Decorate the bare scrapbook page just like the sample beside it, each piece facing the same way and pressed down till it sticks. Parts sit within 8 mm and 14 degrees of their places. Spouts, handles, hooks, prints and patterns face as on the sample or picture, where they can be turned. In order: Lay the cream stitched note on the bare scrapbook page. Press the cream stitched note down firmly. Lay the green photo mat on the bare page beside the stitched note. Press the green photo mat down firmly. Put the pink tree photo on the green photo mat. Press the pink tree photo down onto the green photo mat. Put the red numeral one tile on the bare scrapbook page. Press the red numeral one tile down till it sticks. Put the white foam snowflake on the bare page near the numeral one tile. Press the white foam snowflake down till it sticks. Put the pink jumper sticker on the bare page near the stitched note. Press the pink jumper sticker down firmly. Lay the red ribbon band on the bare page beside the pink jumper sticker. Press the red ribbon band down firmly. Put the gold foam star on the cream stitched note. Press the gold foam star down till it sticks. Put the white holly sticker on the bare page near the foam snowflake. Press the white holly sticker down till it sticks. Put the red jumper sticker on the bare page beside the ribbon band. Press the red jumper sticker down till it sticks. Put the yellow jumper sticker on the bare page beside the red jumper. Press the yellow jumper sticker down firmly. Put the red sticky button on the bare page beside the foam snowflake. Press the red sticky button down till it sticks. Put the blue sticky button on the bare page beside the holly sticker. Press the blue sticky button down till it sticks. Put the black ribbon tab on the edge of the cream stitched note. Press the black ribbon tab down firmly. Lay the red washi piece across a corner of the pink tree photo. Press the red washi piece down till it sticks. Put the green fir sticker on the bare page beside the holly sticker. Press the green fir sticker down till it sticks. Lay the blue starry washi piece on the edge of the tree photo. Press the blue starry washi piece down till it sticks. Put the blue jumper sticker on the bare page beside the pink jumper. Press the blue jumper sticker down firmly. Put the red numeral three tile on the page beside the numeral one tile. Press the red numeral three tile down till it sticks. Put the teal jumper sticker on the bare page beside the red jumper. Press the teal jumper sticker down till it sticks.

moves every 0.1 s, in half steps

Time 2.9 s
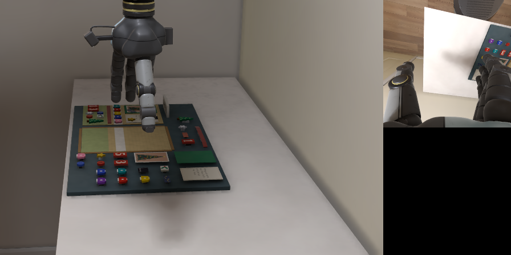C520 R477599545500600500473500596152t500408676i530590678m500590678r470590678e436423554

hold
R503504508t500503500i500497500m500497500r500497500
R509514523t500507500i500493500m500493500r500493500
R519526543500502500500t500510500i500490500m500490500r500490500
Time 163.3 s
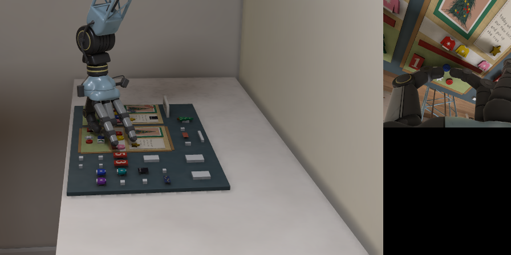C520 R439667682505600494562492422009t500482658i530624657m500515660r470624657e472497642

Rm500495500
R500502500t500504500m500495500
R500502500t500504500m500495500
R500504500t500504500
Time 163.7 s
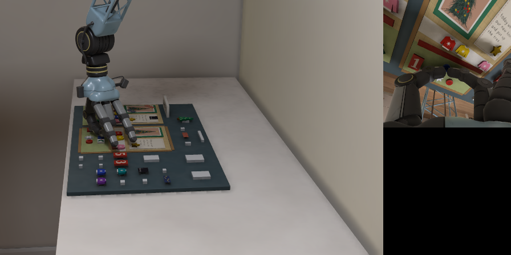C520 R439668682505600494562492422000t500486658i530624657m500509660r470624657e472498642

R500510500t500505500
R500514500t500500499
R500518500i500498502m500498499r500498502
R500526500t500499500r500497502
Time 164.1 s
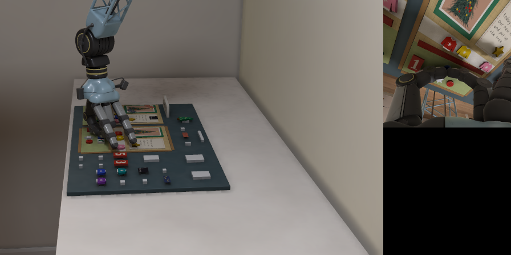C520 R439669682505600494562492422000t500488657i530624657m500508660r470624657e472499643

R500524500i500497503r500497503
hold
R500522498i500498502
Ri500499500r500500499
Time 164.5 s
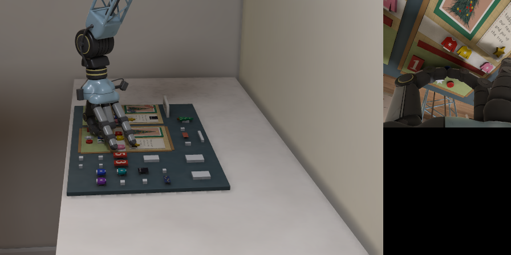C520 R439669682505600494562492422000t500488655i530622660m500508657r470622660e472500643

R500518498
R500504498t500498503i500502498m500500503r500502498
R502486496t500497503i500503498m500504503r500503497
R508472485500504500500t500493502i500507494m500510502r500503497
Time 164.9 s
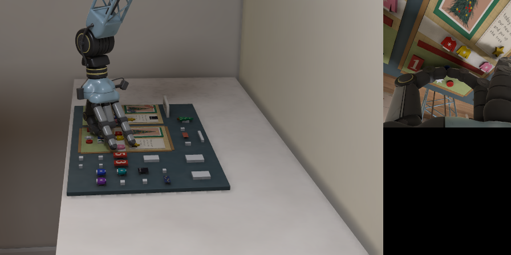C520 R439668682505600494562492422000t500487657i530619662m500509660r470618663e472498642

R518466468500508500500t500490501i500505496m500512501r500503497e511466459
R533474442500514502500t500488501i500504496m500512500r500504497
R548484419502520502500
R558494406502524502500t500495500i500503498
